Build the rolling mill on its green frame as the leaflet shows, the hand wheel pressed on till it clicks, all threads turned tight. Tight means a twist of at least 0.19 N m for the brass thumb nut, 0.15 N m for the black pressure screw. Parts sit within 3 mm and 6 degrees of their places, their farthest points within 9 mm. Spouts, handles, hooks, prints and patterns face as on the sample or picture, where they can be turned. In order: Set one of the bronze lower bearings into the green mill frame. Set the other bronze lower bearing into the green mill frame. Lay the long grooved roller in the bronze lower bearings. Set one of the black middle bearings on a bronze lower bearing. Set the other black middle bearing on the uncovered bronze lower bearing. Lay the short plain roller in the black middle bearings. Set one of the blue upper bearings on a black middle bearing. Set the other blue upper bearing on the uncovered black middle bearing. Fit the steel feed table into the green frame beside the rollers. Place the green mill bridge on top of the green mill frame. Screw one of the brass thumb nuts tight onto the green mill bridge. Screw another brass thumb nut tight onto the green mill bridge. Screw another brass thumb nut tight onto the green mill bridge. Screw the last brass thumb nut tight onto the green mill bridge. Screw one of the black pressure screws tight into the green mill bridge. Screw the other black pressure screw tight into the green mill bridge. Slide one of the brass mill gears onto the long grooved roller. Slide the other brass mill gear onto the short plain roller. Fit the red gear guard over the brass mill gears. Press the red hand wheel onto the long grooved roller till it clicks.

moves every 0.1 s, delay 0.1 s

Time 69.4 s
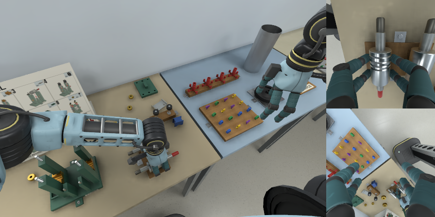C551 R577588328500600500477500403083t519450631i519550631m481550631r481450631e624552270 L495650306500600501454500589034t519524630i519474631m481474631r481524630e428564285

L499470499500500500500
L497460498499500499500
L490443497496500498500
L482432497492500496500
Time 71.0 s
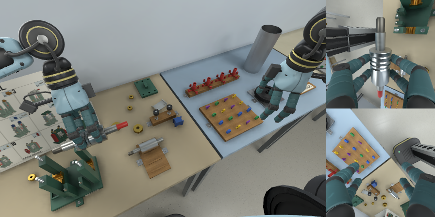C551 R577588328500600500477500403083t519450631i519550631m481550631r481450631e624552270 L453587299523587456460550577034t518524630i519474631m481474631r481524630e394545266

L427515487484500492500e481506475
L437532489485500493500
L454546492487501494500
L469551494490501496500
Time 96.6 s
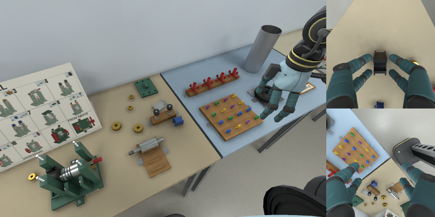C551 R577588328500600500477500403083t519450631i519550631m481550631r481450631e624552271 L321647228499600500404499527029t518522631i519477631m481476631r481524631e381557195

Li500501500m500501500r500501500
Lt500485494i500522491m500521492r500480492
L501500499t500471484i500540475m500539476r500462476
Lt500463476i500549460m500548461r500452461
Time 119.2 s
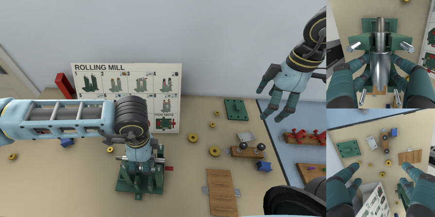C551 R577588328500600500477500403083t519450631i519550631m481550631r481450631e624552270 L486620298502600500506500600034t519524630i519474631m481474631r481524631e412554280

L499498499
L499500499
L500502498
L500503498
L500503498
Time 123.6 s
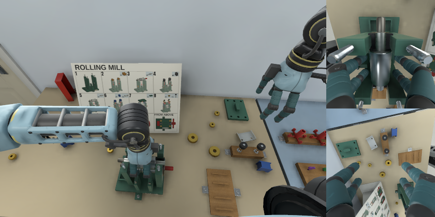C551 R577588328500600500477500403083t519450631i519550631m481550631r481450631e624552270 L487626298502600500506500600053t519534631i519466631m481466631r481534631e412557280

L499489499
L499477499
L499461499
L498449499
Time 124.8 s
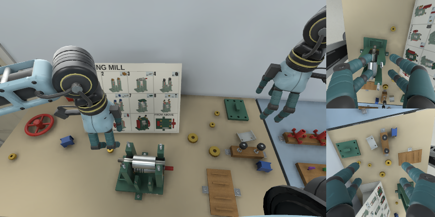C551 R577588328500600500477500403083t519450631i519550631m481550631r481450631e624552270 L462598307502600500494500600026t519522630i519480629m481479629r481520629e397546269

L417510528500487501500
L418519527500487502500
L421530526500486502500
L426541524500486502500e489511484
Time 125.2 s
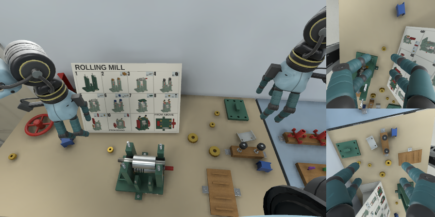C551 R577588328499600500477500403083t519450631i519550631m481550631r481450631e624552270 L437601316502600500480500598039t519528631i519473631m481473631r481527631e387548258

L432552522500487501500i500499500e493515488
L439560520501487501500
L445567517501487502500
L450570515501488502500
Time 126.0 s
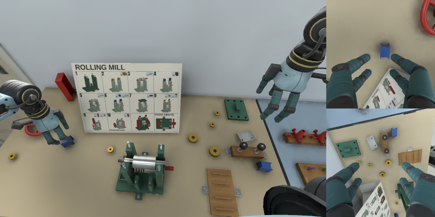C551 R578588328500600500477500403083t519450631i519550631m481550631r481450631e624552270 L403636327501600499455501589040t519528631i519472631m481472631r481528631e386560255

hold
hold
hold
hold
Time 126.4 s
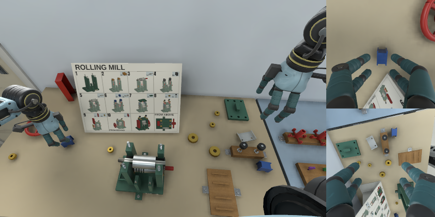C551 R578588328500600500477500403083t519450631i519550631m481550631r481450631e624552270 L401640328500600500454500589040t519528631i519472631m481472631r481528631e387562256

hold
hold
hold
L501500500
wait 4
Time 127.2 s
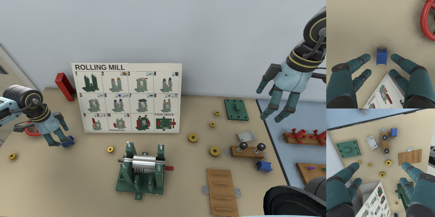C551 R578588328500600500477500403083t519450631i519550631m481550631r481450631e624552270 L401640328500600500454500589040t519528631i519472631m481472631r481528631e387562256

L499510499500501499500
L499520501500503499500
L499526501
L499525500
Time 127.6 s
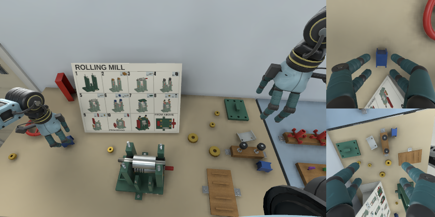C551 R577588328500600500477500403083t519450631i519550631m481550631r481450631e624552270 L401644329501600500455500589040t519528631i519472631m481472631r481528631e388563257

L499517499
L500509499t500493500i500506500m500506500r500494500
Lt500487500i500512500m500512500r500488500
Lt500487500i500512500m500512500r500488500
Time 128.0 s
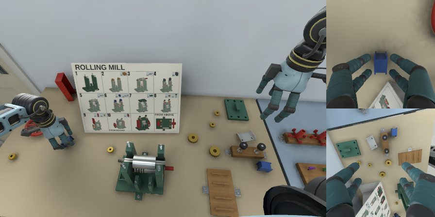C551 R578588328500600500477500403083t519450631i519550631m481549631r481450631e624552270 L401649329501600500456500590034t519524631i519475631m481475631r481525631e389566258

Lt500494500i500510500m500507500r500493500
Lt500492497i500511497m500510497r500490497
Lt500478489i500532483m500531484r500470484
Lt500467480i500546467m500545468r500455468
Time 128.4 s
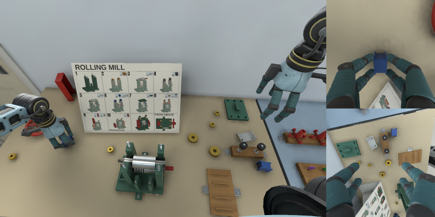C551 R577588328500600500477500403083t519450631i519550631m481550631r481450631e624552270 L401649329501600500456500590022t519518632i519480632m481481632r481519632e389566258

Lt500465477i500549461m500548462r500453462
Li500549460m500548461r500453462
Li500549459
hold
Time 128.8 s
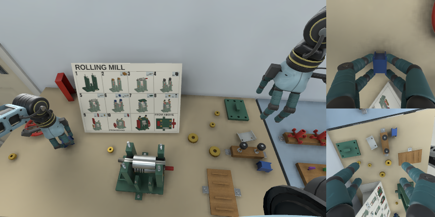C551 R578588328500600500477500403083t519450631i519550631m481549631r481450631e624552270 L401649329501600500456500590019t519516630i519481632m481482631r481517630e390566258

Li500549460
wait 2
L500492499
L500482498500501500500
L503467495500506499500
L507454490500512499500
L514441481499524497500
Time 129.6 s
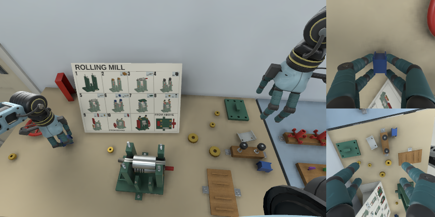C551 R578588328500600500477500403083t519450631i519550631m481550631r481450631e624552270 L401645328501600500458500591019t519516630i519481632m481482631r481517630e388565257

L520433473499535496500
L524428468498542494500
L526427466498546494500e487473479
L527427465497547494500e490474483
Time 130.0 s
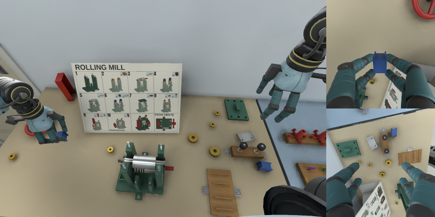C551 R578588328500600500477500403083t519450631i519550631m481550631r481450631e624552270 L407626322504600499488502599019t519516630i519481632m481482631r481517630e383557250

L529429465498548494500e494476487
L537440464498549493500
L548454464499549492500t499467480i500549459m500548460r500454463
L560472465499549492500
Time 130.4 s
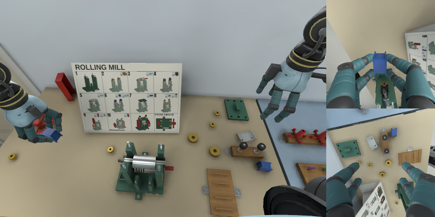C551 R578588328500600500477500403083t519450631i519550631m481550631r481450631e624552270 L416604312508599494538502592019t519516630i519481632m481482631r481517630e380549245

L569486467500548491500
L576495471501548490500
L580499477501548489500
L583501485502548488500e527502545
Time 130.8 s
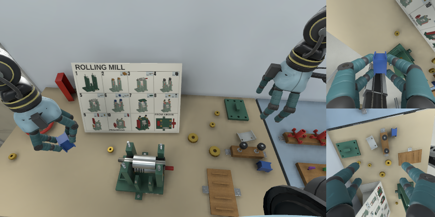C551 R577588328500600500477500403083t519450631i519550631m481550631r481450631e624551270 L437597302512599489580497560019t518516630i519481632m481482631r481517630e382548248

L582503493503547488500
L575509498503542488500
L563516501502535490500
L542521501501523493500i500549458
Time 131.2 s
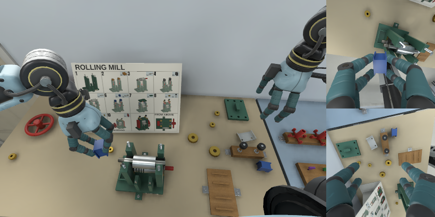C551 R577588328500600500477500403083t519450631i519550631m481550631r481450631e624551270 L462599299517597484598486514019t518516630i519481632m481482631r481517630e391550263

L523522500
L509516498501505497500
hold
hold
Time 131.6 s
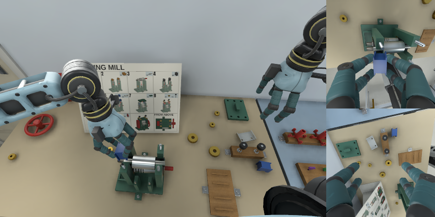C551 R577588328500600500477500403083t519450631i519550631m481550631r481450631e624551270 L472605299519596481598480495019t518516630i519481631m481482631r481517630e397554269

L500500499
hold
hold
hold
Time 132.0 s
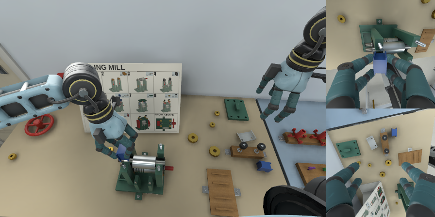C551 R577588328500600500477500403083t519450631i519550631m481550631r481450631e624552270 L473606300519596481598479494019t518516630i519481631m481482631r481517630e397554269

L499501499500501501500
L498502499500502502500
L499504499
L499505499500502502500
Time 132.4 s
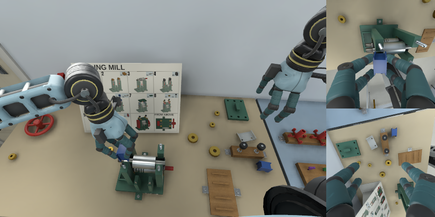C551 R577588328500600500477500403083t519450631i519550631m481550631r481450631e624552270 L473607300518596481598480493019t518516630i519481631m481482631r481517630e397554270

L500505499501501503500
L502504500503500503500
L503503499505499505500
L503502498506499506500
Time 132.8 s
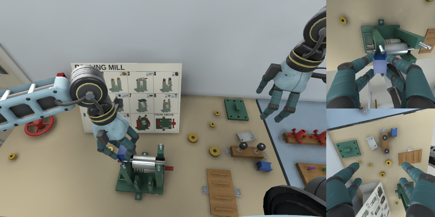C551 R577588328500600500477500403083t519450631i519550631m481550631r481450631e624552270 L473609300515597482598483492019t518516630i519481631m481482631r481517630e398555271

L503501497506500506500
L503501497506500507500
L503501497506499507500
L503501497506499507500
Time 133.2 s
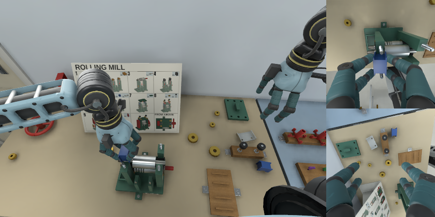C551 R577588328500600500477500403083t519450631i519550631m481550631r481450631e624552270 L474609300508599488599491492019t518516630i519481631m481482631r481517630e400553273

L502503497507500506500
L502504497507500506500t501467481i500549457m500548459
L501504497507500505500
L501504497506500504500
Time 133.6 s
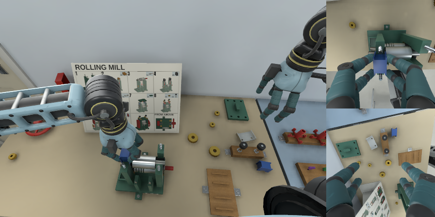C551 R577588328500600500477500403083t519450631i519550631m481550631r481450631e624552270 L474611299500600495600499492019t519516630i519481631m481482631r481517630e402552274

hold
hold
hold
hold
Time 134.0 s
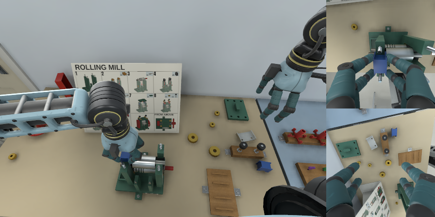C551 R577588328500600500477500403083t519450631i519550631m481549631r481450631e624551270 L474612299497600499600503492019t519517630i519481631m481482631r481517631e403551275

L499510499
L499520498
L499523499
L499518499t499474487i500541471m500540473r500462475
L500510499t500491497i500517494m500516494r500485495
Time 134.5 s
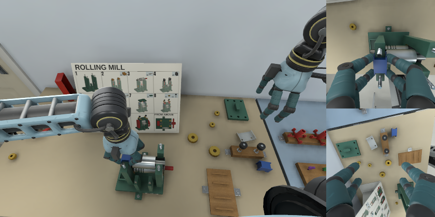C551 R577588328500600500477500403083t519450631i519550631m481550631r481450631e624552270 L474616299497600499600502492019t519517630i519481631m481482631r481517631e403553275

Lt500501500i500499500m500499500r500501500
Lt500503500i500497500m500497500r500503500
L499501498t500505500i500495500m500496500r500505500
Lt500509500i500493500m500493500r500508500
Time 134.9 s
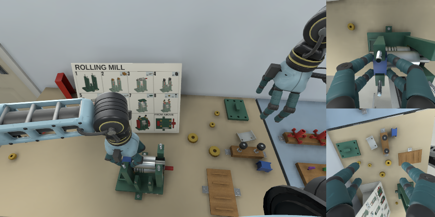C551 R577588328500600500477500403083t519450631i519550631m481550631r481450631e624552270 L474619299498600500600502492025t519519631i519478632m481479631r481520631e404555275

Lt500507500i500494499
Li500497499m500496500r500504500
hold
Lt499501501
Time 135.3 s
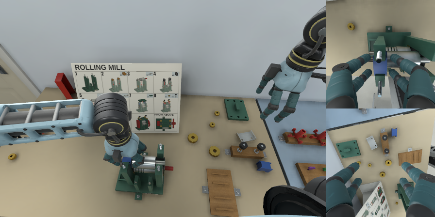C551 R577588328500600500477500403083t519450631i519550631m481550631r481450631e624551270 L474619298498600499600502492038t519527631i519472631m481473631r481527631e403555275

hold
hold
Lt500501500
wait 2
R503508493499491500500t500511500i500488500m500488500r500512500 L500489499
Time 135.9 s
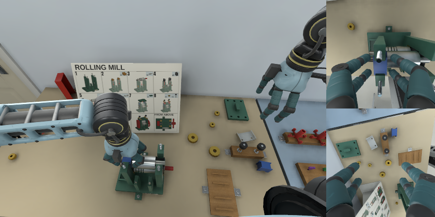C551 R577588328500600500477500403083t519450631i519550631m481550631r481450631e624552270 L474619298498600500600502492038t519527631i519473631m481473631r481527631e403555275

R508517487498482501500 L500477499t499500500m500502500r500499500
R515526477497471502500t500511500i500489500m500488500r500512500 L498461500500498501500t500496499i500506499m500507498r500494499
R521531469496463503500t500511500i500489500m500488500r500511500 L494451501500494501500t500491498i500513497m500514496r500487497
R525534465496457503500t500503500i500495500m500495500r500505500 L479450505500482500500t501500500i500501500m500499500r500501500
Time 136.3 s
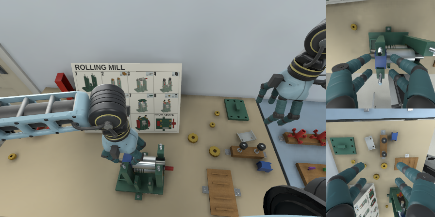C551 R580593324499600497497497400060t519462631i519538631m481538631r481462631e625553265 L474611298497600499600503493034t518525631i519475630m481476631r481524631e403552275

R525537463495454504500t500513497i500479496m500480496r500520496e501508457 L462456507501469500500i500497501r500504501
R523539466495453504500t500503499i500496499m500496499r500504499e500507460 L446468503501458500500t500504501m500493502
R521542468495453505500t500515497i500480495m500480495r500520495e498506466 L436479496501452500500e459489456
R518545472496454506500t500498501i500505501m500505501r500496501e497504473 L432487490501449500500
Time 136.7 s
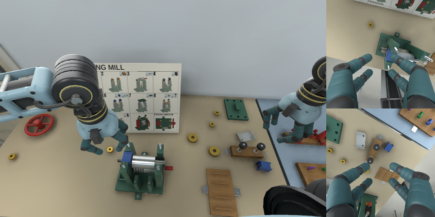C551 R588606313497600491545493411038t519471630i519526630m481525630r481474630e625555252 L462598300498600500597502526034t519526631i519475631m481475631r481525631e396546269

R517549475496454507500m500506502 L431491486501448500500
R515552478496454507500 L431493483501448500500
R513552481497454508500t500498501r500495501 L430493483501448500500
R511547484497459507500e501496501 L430493483500448501500
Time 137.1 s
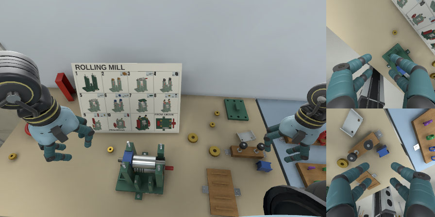C551 R594622306495599484583495445042t519470631i519529631m481529631r481472631e625556245 L441595297499600500568501573035t518526631i519475631m481474631r481526631e383545252

R509539487498466506500e501498503 L429493482500448501500
R506526491499478504500e500501504 L430494480500448501500
R503513495500488502500 L432493478500448500500
L435492472500448500500
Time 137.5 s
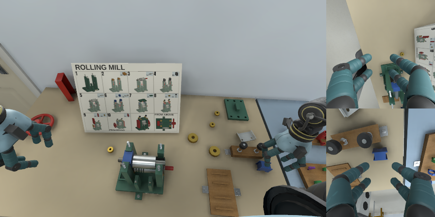C551 R597634302495598480597500477043t519470631i519530631m481529631r481470631e625555246 L419593291499600500518500598035t518526631i519475631m481474631r481526631e377546231

L437491467500448500500
R500500499 L439490462500448501500
L442490460500449501500
L449491462500454501500
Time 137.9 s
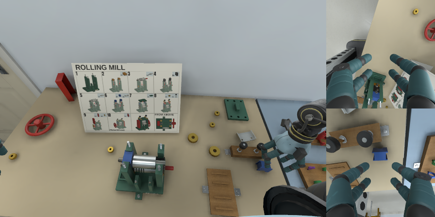C551 R597634302496598480598500479043t519470631i519530631m481530631r481470631e626555246 L400590282500600500462500593035t518526631i519475631m481474631r481526631e376548212

L458493468500461500500
L473495478499474500500
L485498488
L494499495
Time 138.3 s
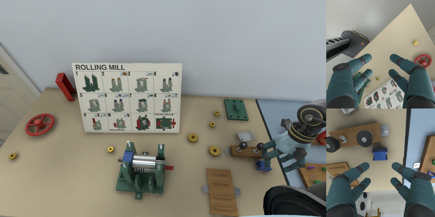C551 R597634302496598480598500479043t519470631i519530631m481530631r481470631e626555246 L388588272500600500429500571035t518526631i519475631m481474631r481526631e379550199

hold
hold
hold
hold
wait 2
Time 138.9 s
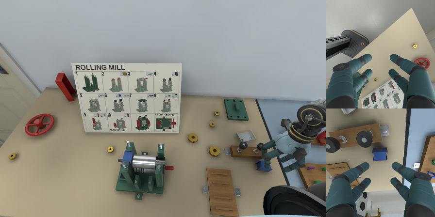C551 R597634302496598480598500479043t519470631i519530631m481530631r481470631e626555246 L387588272500600500427500569035t518526631i519475631m481474631r481526631e379550198

R501500500
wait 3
R499506498
R499512497500499500500
R499519496
R499524496500498500500
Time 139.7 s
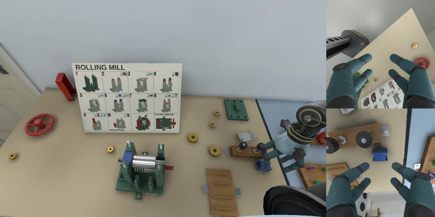C551 R597636302496598480598500479043t519470631i519530631m481530631r481470631e626555247 L387588272500600500427500569035t518526631i519475631m481474631r481526631e379550198

R499526496
R499525496500498500500
R500522497
R500520498
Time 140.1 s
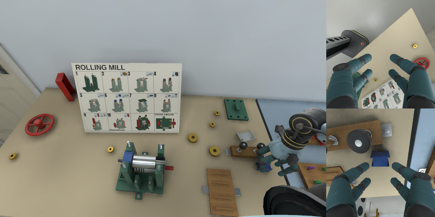C551 R597644301496598479598500481043t519470631i519530631m481530631r481470631e626555250 L387588272500600500427500569035t518526631i519475631m481474631r481526631e379550198

R500516499
R500513499
R500508499e500498508
Rt500506500i500495500m500494500r500506500e500497506
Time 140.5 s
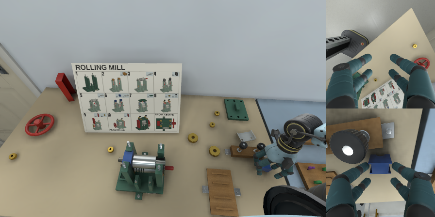C551 R597650301496598479598500482043t519470631i519530631m481530631r481470631e626554254 L387588272500600500427500569035t518526631i519475631m481474631r481526631e379550198

Rt500512500i500488500m500488500r500512500
Rt500513500m500488500
R500500499t500506500i500490500m500494500r500505500
Rt500499499i500501500m500495500r500505500
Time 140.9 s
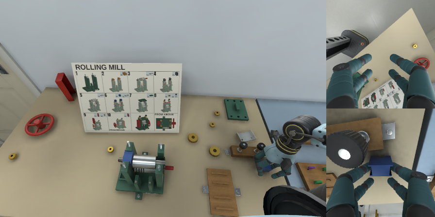C551 R597650301496598479598500482028t519479632i519523631m481521631r481479631e626553255 L387588271500600500427500569035t518526631i519475631m481474631r481526631e379550198

Rt500509497i500489497m500491497r500508498
Rt500521491i500472487m500474487r500525488
Rt500531485i500458476m500463476r500536477
Rt500532483i500455471m500468476r500533476
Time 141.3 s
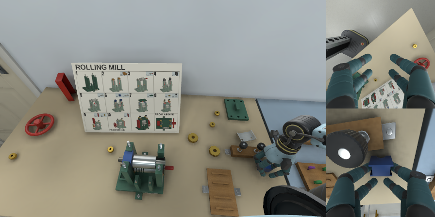C551 R597651301496598479598500482026t519480631i519523631m481509628r481490628e626553255 L387587272500600500427500569035t518526631i519475631m481474631r481526631e379550198

Rt500530484i500456472m500474481r500526481
Ri500456473m500475482
Rt500529485i500457473r500525482
Rr500526482
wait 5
R500494499
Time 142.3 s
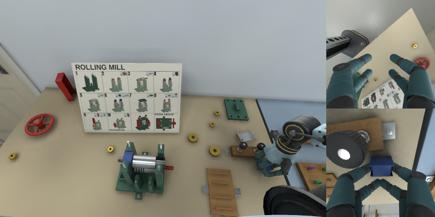C551 R597651301496598479598500482025t519481630i519522631m481504626r481494626e626553255 L387588272500600500427500569035t518526631i519475631m481474631r481526631e379550198

R500488499
R496478500
R489470501
R472464502
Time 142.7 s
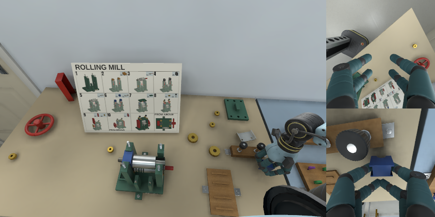C551 R596647301496598479598500482025t519481630i519522631m481504626r481494626e626553254 L387587271500600500427500569035t518526631i519475631m481474631r481526631e379550198

R454462504e500503508
R439464506
R431468507
R426475507500500500500
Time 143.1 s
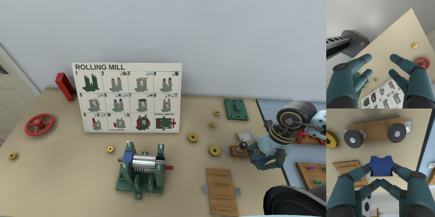C551 R582635303496598480598500482025t519481630i519522631m481504626r481494626e626553255 L387587272500600500427500569035t518526631i519475631m481474631r481526631e379550198

R424483507
R422490507
R421496507t500528486i500456472
R421499507e459497583
